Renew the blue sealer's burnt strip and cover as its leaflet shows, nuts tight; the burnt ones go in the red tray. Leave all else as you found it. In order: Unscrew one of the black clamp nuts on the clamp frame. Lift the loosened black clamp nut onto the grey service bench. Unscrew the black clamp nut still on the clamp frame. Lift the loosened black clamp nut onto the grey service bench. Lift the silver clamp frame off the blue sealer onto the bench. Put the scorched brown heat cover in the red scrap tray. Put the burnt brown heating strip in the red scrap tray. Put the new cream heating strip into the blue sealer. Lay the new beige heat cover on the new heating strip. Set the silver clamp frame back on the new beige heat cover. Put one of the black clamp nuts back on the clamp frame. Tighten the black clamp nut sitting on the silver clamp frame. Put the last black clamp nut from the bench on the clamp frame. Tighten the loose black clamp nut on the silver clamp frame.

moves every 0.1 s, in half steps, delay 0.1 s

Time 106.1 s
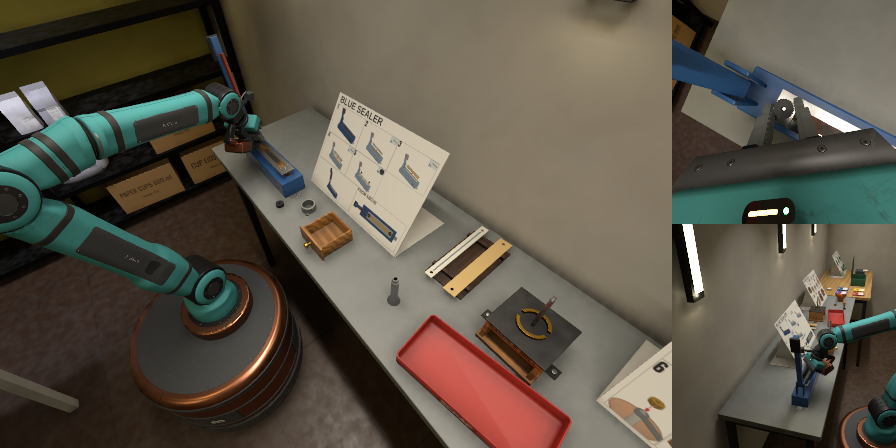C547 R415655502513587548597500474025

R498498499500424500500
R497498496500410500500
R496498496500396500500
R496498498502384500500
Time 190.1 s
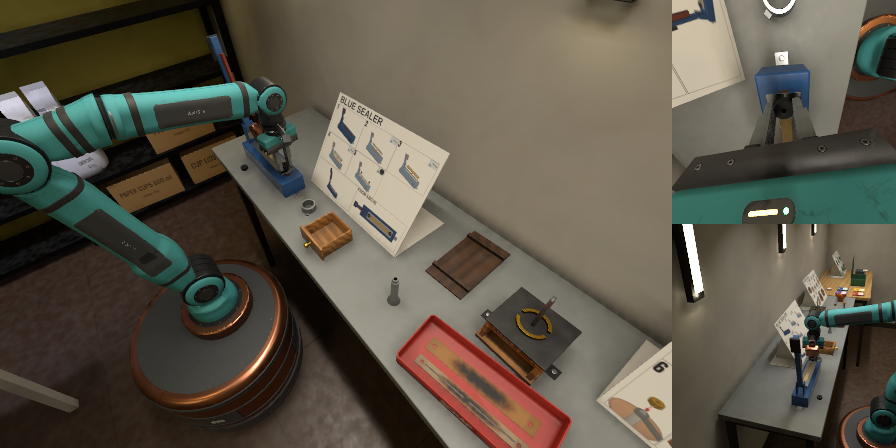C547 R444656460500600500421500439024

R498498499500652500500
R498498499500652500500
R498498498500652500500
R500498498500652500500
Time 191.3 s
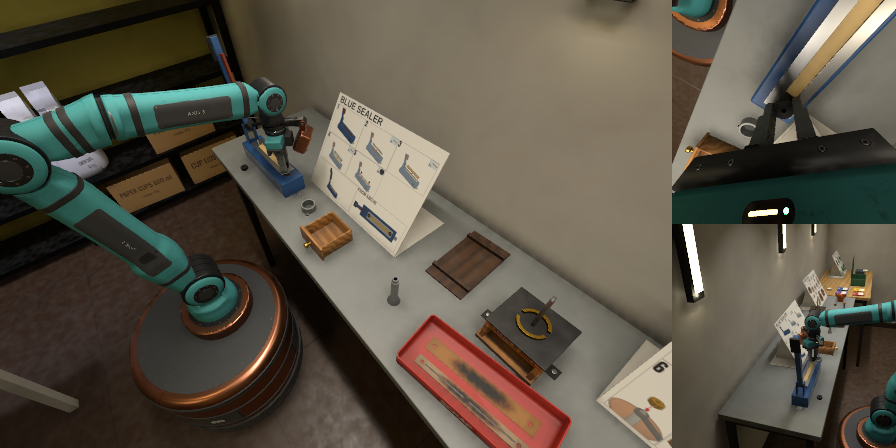C547 R444656460500600500518500598024

R497498499500652500500
R499498498500652500500
R499498499500652500500
R498498499500652500500
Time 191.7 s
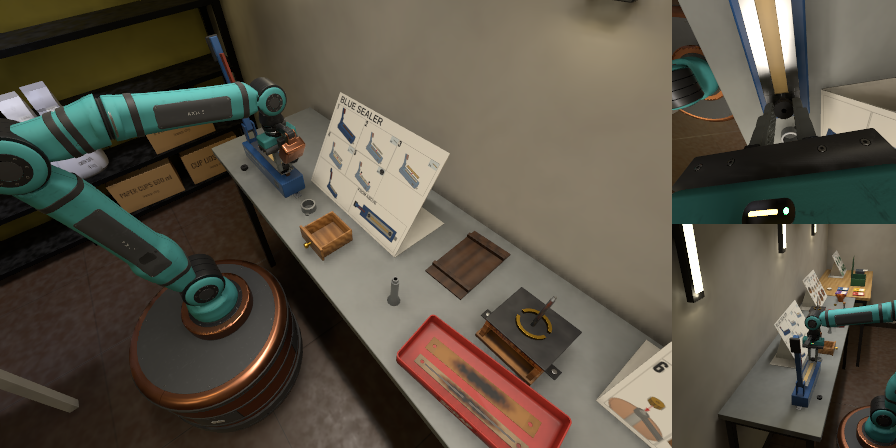C547 R444656459500600500584500555024

R498498499500652500500
R498498498500644500500
R498498498500634500500
R498498498500604500500
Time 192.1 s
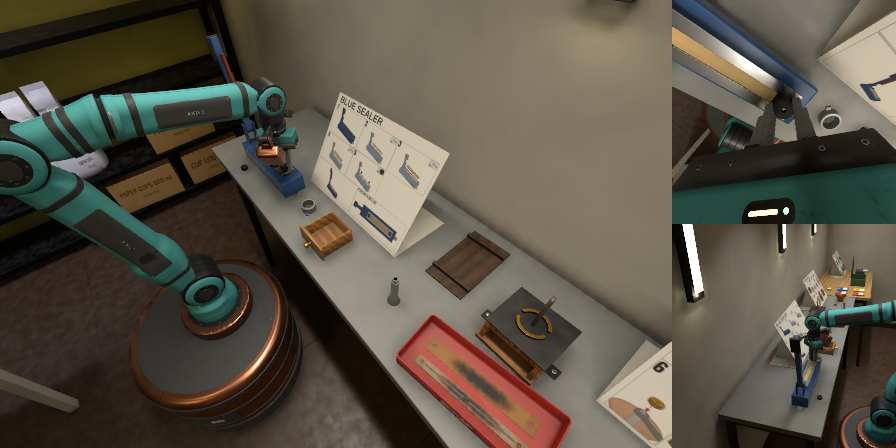C547 R444656459500600500597500478024

R497498499500566500500
hold
hold
hold
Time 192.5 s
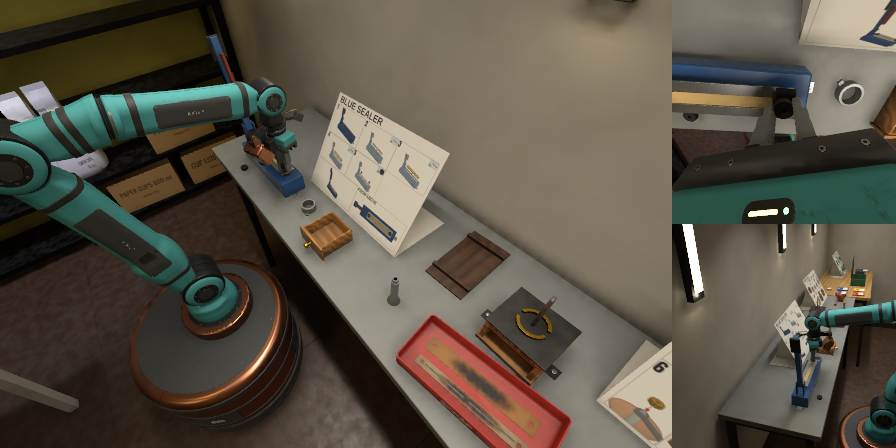C547 R444656459500600500579500438024

hold
R499498498500498500512
R499500498500486500500
R499500498500466500500
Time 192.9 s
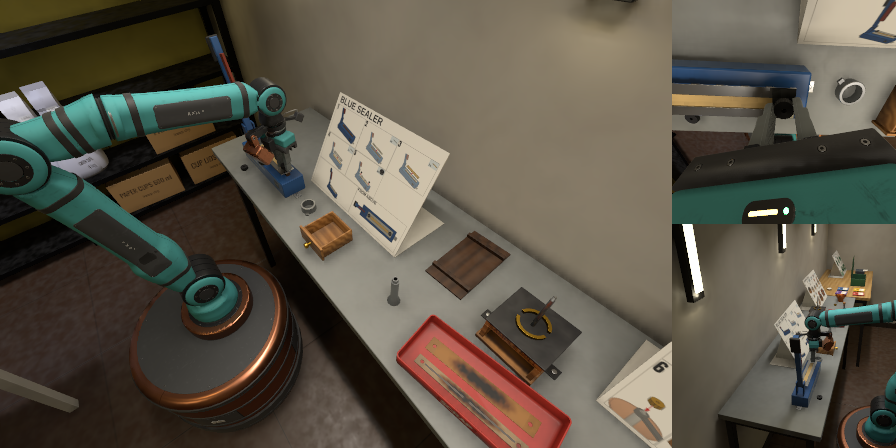C547 R444656459500600500577500436035

R499500498500430500500
R499498498500394500500
R499498498500368500500
R499498498500354500500
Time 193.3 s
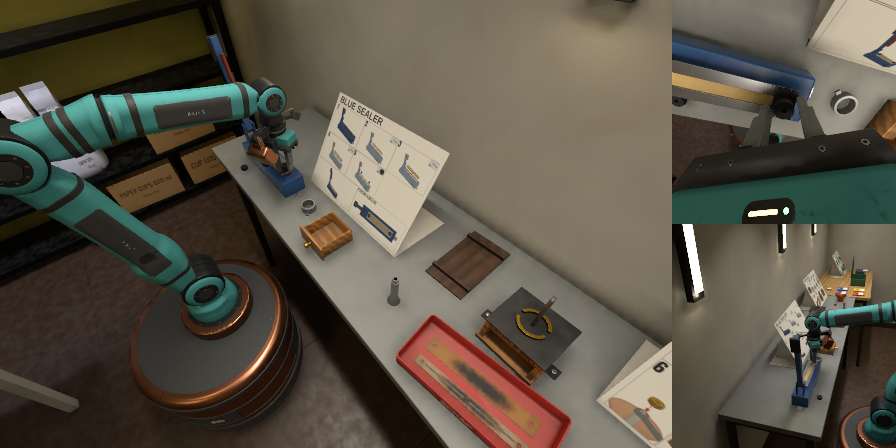C547 R444656459500600500589500454036

R498498500500350500500
R498498500500348500500
R498498500500348500500
R499498497500348500500
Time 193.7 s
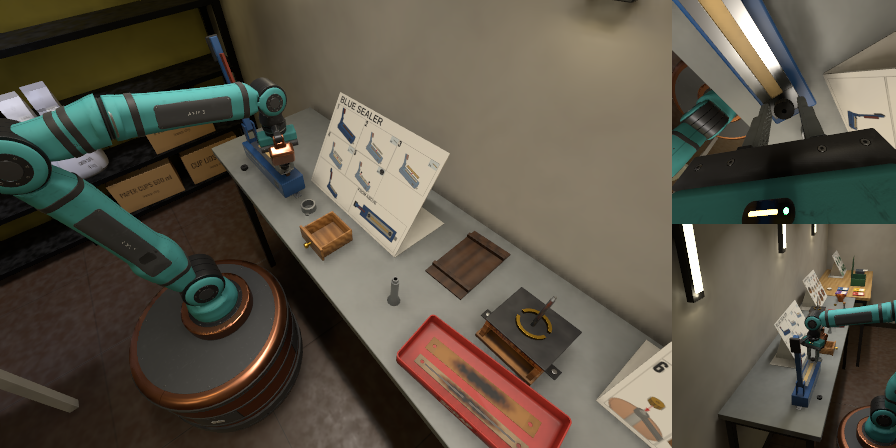C547 R444656460500600500593500537036

R498498499500348500500
R499498499501348499500
R499498498502348499500
R499498498502350499500
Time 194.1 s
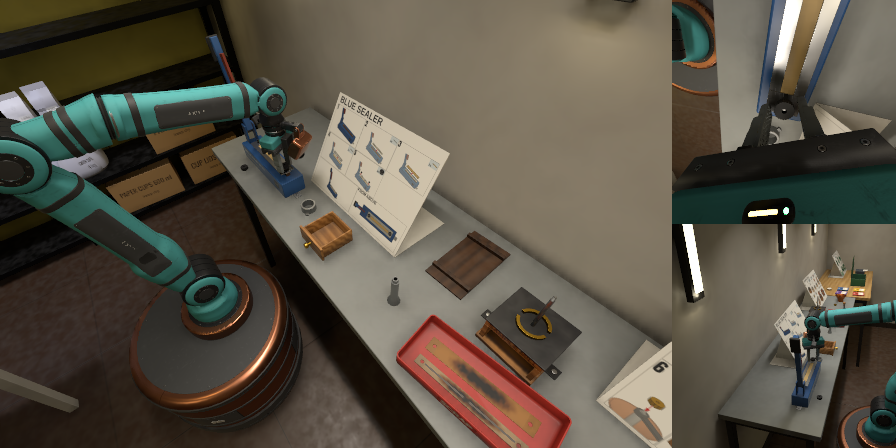C547 R444656460500600500538500593036

R500498498500350500500
R498498498500350500500
R498498500500348500500
R498498499500348500500
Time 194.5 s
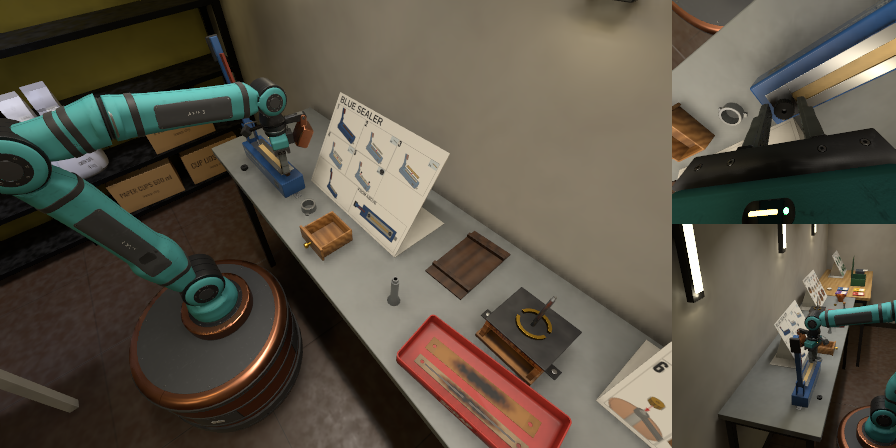C547 R444656459500600500460500591036

R498498499500348500500
R499498499500348500500
R499498498500348500500
R499496498500348500500
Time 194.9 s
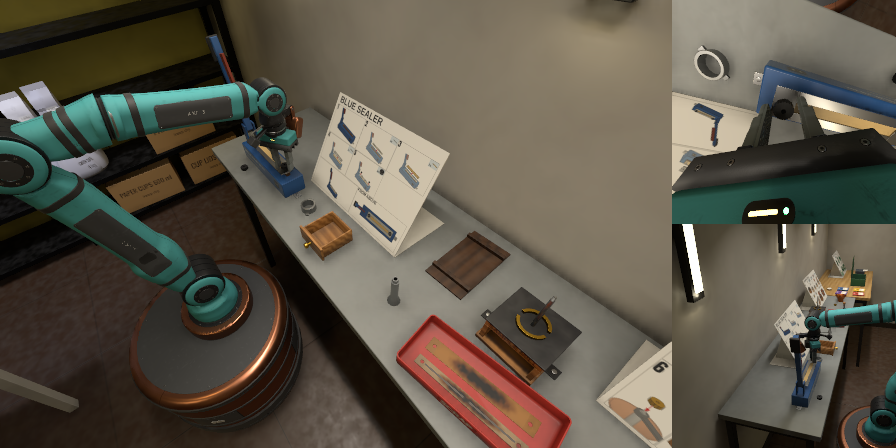C547 R444656460500600500406500534036

R500498498500348500500
R500498498500348500500
R498498499500348500500
R498498499500350500500
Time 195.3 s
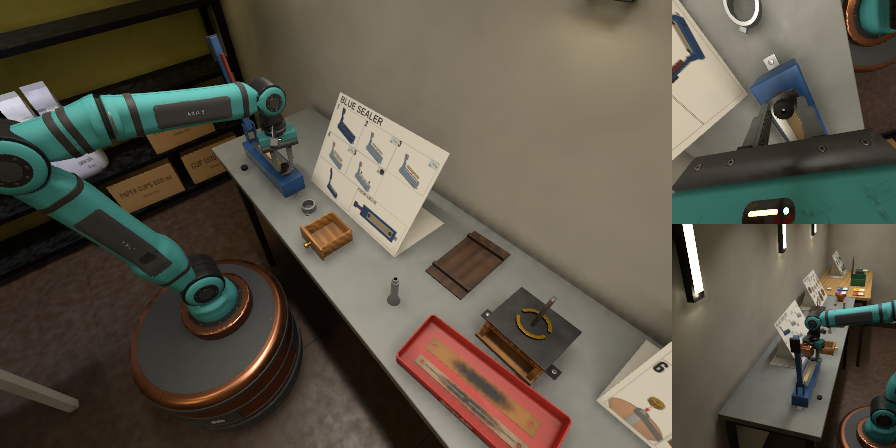C547 R444656459500600500406500465036

R498498499500358500500
R499498498498370501500
R499498498498404501500
R500498500500442500500
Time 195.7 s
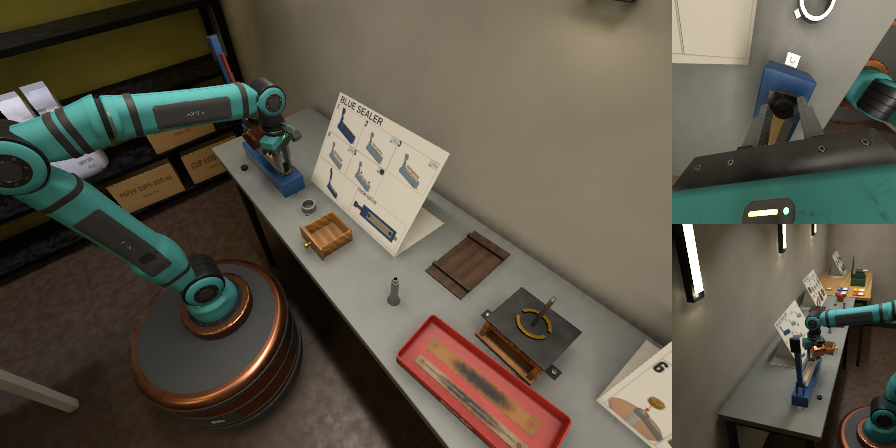C547 R444656459500600500467500406036

hold
R500498498500492500500
R498498498
hold
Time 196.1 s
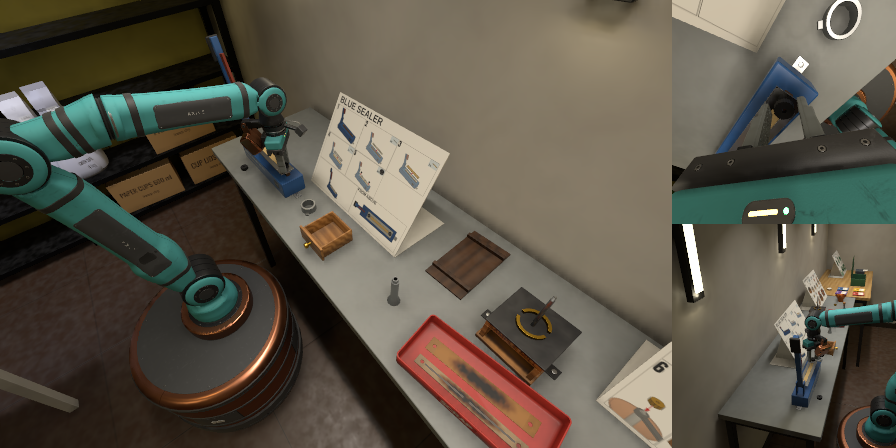C547 R444656460500600500491500400036

R498498500500502500464
R498498498500512500500
R500498498500526500500
R500498498500562500500
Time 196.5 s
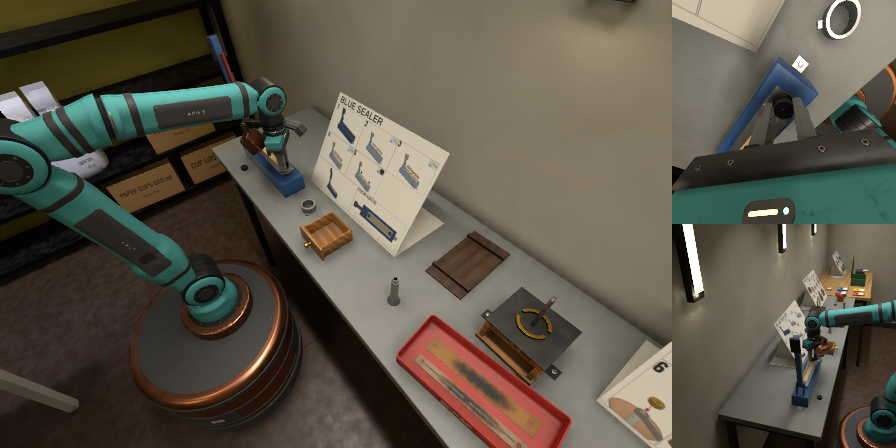C547 R444656460500600500490500400025

R500498498500600500500
R500498498500630500500
R499498498500646500500
R499498498500652500500
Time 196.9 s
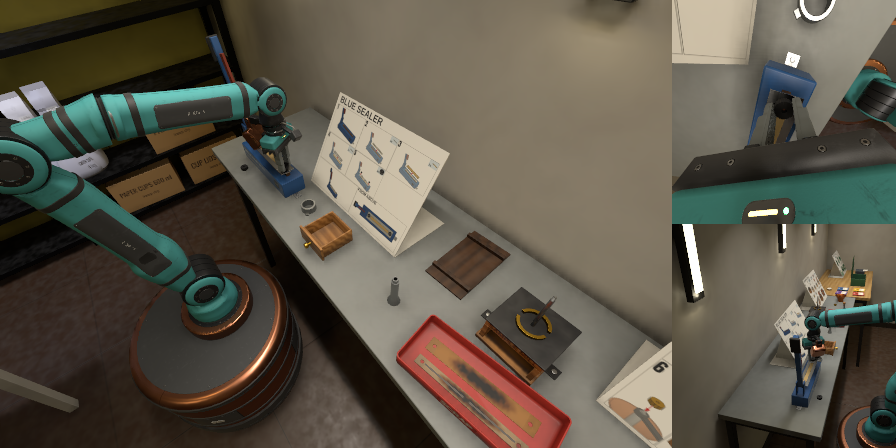C547 R444656460500600500459500409024

R499498498500654500500
R498498499500654500500
R499498497500654500500
R499498498500654500500
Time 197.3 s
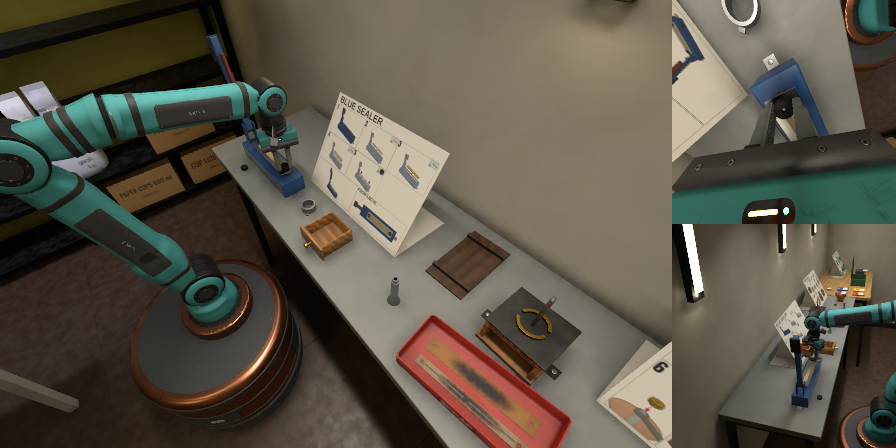C547 R444656460500600500406500466024

R498498498500654500500
R498498498500654500500
R497498499500654500500
R499498498500654500500
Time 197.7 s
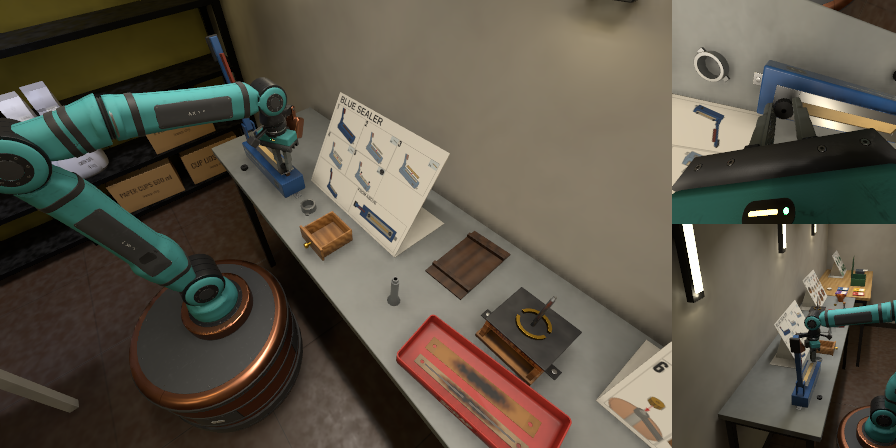C547 R444656460500600500416500554024

R499498499500654500500
R498498499500654500500
R498498499500654500500
R498498498500654500500
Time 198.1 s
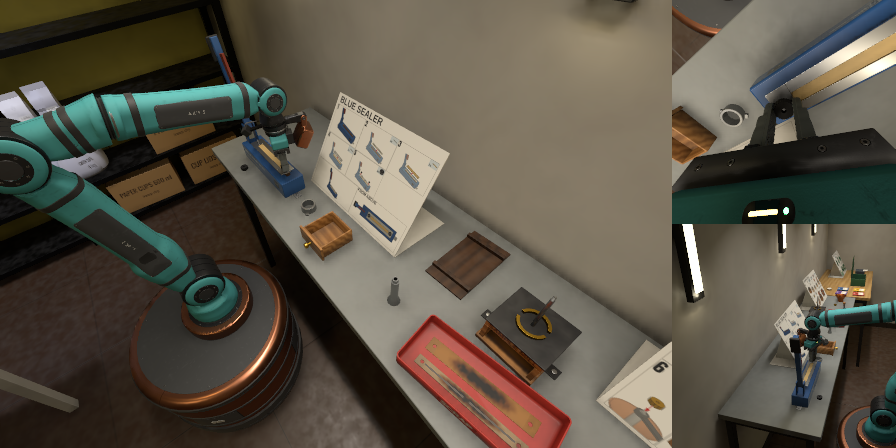C547 R444656460500600500482500598024

R498498498500654500500
R498498499500654500500
R497498499500654500500
R497498500500654500500
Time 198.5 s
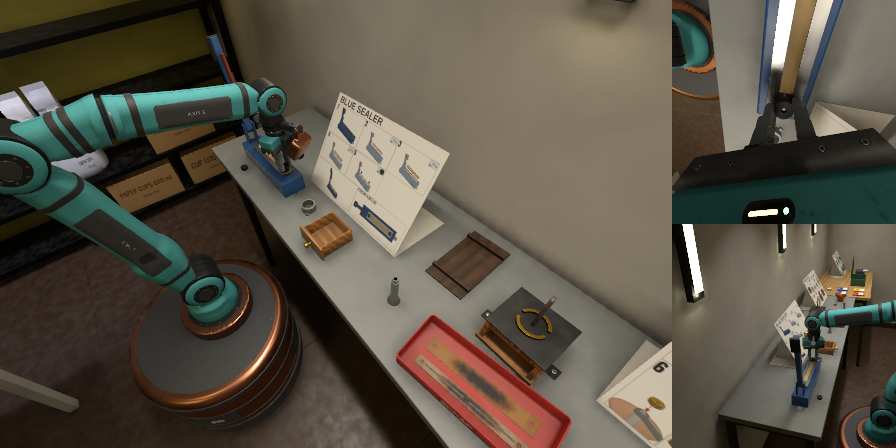C547 R444656459500600500560500580024

R499498499500654500500
R498498499500654500500
R498498499500652500500
R498498500500642500500
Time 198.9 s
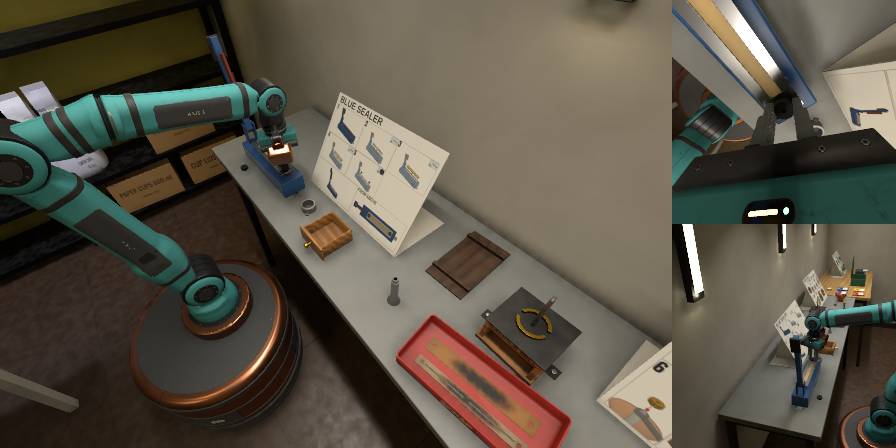C547 R444656459500600500599500511024

R498498500500628500500
R498498499500592500500
R499498498500554500500
hold
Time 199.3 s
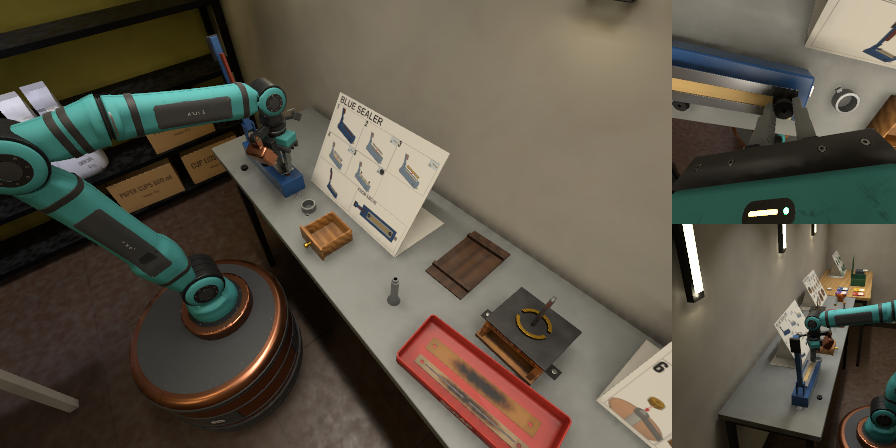C547 R444656459500600500583500444024

R499498498500508500500
hold
hold
R499498498500486500512
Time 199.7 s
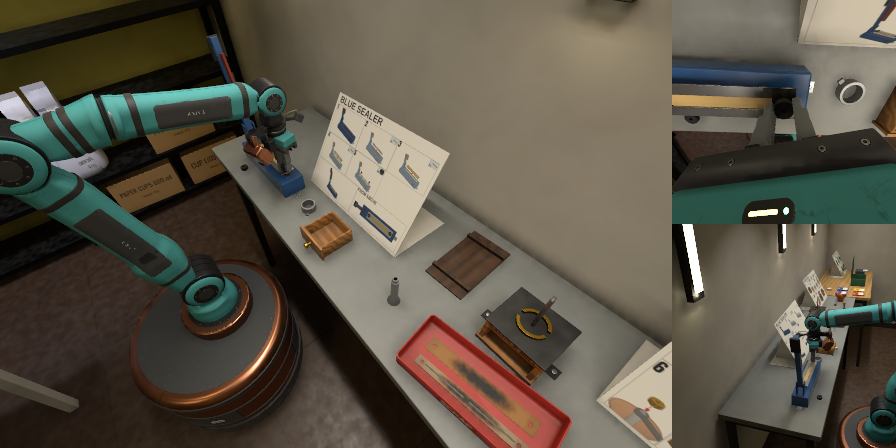C547 R444656459500600500577500436024

R499498498500466500500
R499498498500428500500
R499498498500392500500
R497498499500366500500
